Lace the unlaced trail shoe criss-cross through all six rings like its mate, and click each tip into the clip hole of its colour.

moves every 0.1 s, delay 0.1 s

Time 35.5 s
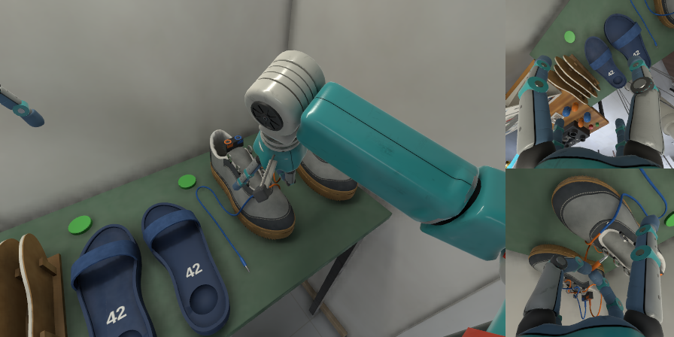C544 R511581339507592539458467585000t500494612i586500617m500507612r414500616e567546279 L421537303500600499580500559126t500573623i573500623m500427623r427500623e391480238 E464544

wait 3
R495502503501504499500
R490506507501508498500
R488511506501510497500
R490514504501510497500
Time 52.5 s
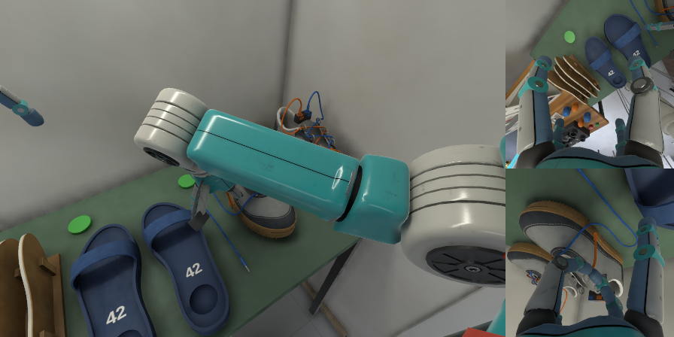C544 R487586334519589541441476577000t500495613i584500618m500507613r420500619e544542286 L421537303500600499580500559126t500573623i573500623m500427623r427500623e391480238 E464544

hold
hold
hold
hold
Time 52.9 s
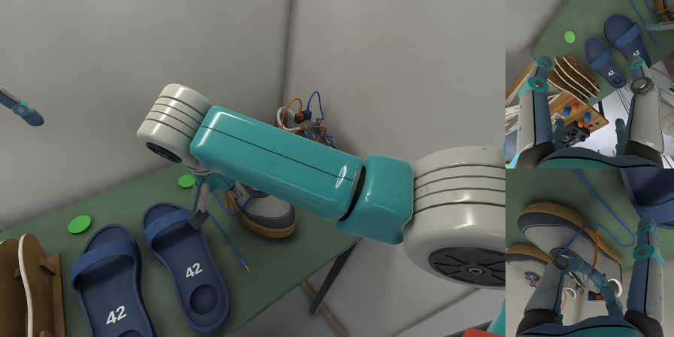C544 R487586334518589541442476578000t500495613i584500618m500507613r420500620e545542285 L421537303500600499580500559126t500573623i573500623m500427623r427500623e391480238 E464544

hold
hold
hold
R498485502501499503500
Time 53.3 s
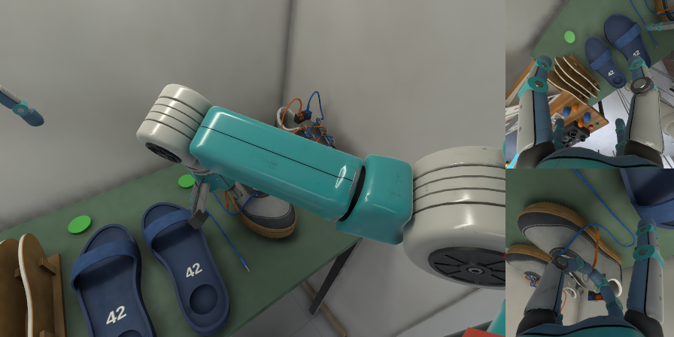C544 R487586334518589541442476578000t500495613i584500618m500507613r421500620e545542286 L421537303500600499580500559126t500573623i573500623m500427623r427500623e391480238 E464544

R495470506502499506500
R494458509504498509500e505498509
R493452511505497513500
R493450511506496515500
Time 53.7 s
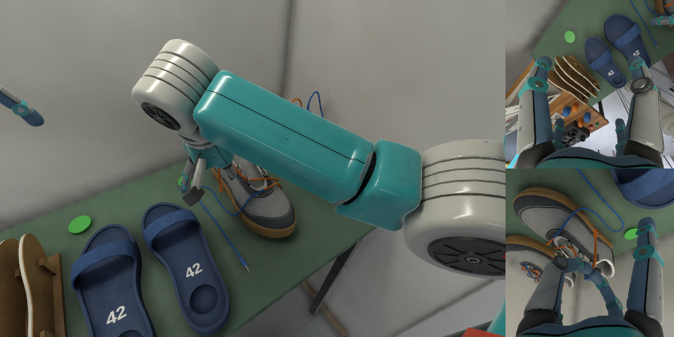C544 R484573338507589545443467575000t500495613i584500618m500507613r421500620e546542288 L421537303500600499580500559126t500573623i573500623m500427623r427500623e391480238 E464544

R493450511506496515500
R492449511506496515500
R492449511506496515500
R491450510506496515500
